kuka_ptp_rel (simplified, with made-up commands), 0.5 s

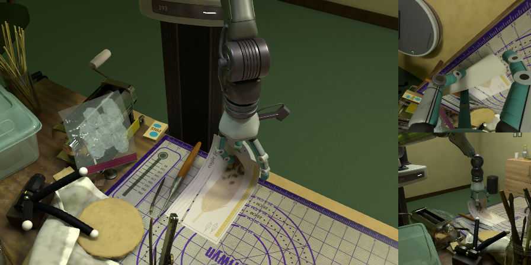R joints -28 66 76 38 29, 456 210 52, 0 0 -100, 100 -3 0, 42, tips 0 -4 121, 61 35 120, -7 4 122. Torso joints 641. Camera 988 254 618, -71 -16 -68, -22 98 0

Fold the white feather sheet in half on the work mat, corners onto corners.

PTP_REL {A1 0.03, A2 0.00, A3 -0.09, A4 0.10, A5 -0.03}
GRIP(38.4)
SET_index({index_x 10.0, index_y 5.4, index_z -5.7})
